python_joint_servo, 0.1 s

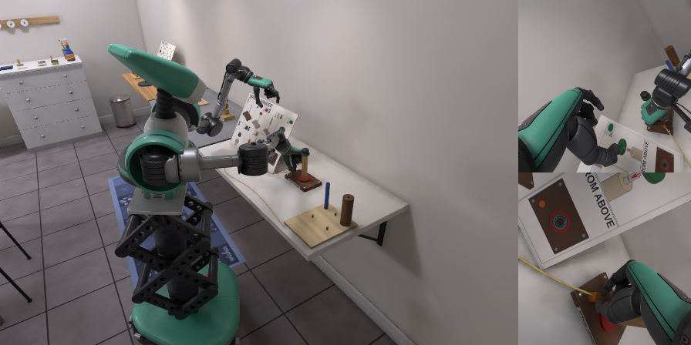R joints 94 -4 -103 71 59 -50 30, 534 190 48, 19 -17 -97, 58 81 -3, 1, tips 15 34 124, 16 57 125, 7 44 72, -10 40 63, -21 39 57. L joints 35 48 21 129 70 -99 4, 442 303 331, 31 -8 -95, -86 40 -31, 43, tips 15 -7 120, 15 -87 121, 6 -43 75, -10 -40 66, -21 -39 60. Torso joints 231. Base. Camera 299 -1115 840, 5 85 -52, 100 -8 -4
right.servo_j([1.638, -0.071, -1.798, 1.234, 1.036, -0.877, 0.526])
right.gripper.move(0.001)
right.move_thumb(0.015, 0.034, 0.124)
right.move_index(0.016, 0.057, 0.125)
right.move_middle(0.007, 0.044, 0.072)
right.move_ring(-0.010, 0.040, 0.063)
right.move_little(-0.021, 0.039, 0.057)
left.servo_j([0.618, 0.832, 0.365, 2.256, 1.228, -1.725, 0.069])
left.gripper.move(0.043)
left.move_thumb(0.015, -0.007, 0.120)
left.move_index(0.015, -0.087, 0.121)
left.move_middle(0.006, -0.043, 0.075)
left.move_ring(-0.010, -0.040, 0.066)
left.move_little(-0.021, -0.039, 0.060)
torso.move(0.231)
base.move(0.000, 0.000, 0.000)

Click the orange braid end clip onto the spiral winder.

right.servo_j([1.638, -0.072, -1.799, 1.235, 1.035, -0.878, 0.528])
right.gripper.move(0.000)
right.move_thumb(0.019, 0.062, 0.112)
right.move_index(0.022, 0.030, 0.112)
right.move_middle(0.007, 0.044, 0.069)
right.move_ring(-0.010, 0.040, 0.060)
right.move_little(-0.020, 0.040, 0.055)
left.servo_j([0.617, 0.832, 0.366, 2.256, 1.227, -1.725, 0.068])
left.gripper.move(0.044)
left.move_thumb(0.016, -0.006, 0.120)
left.move_index(0.015, -0.088, 0.121)
left.move_middle(0.006, -0.044, 0.075)
left.move_little(-0.020, -0.039, 0.060)
